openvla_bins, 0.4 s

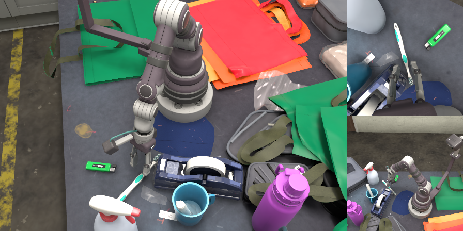R -82 122 803, -13 72 68, -79 -49 37, 27. Camera 777, 0 -60 -80

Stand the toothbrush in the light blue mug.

126 145 145 128 128 128 75
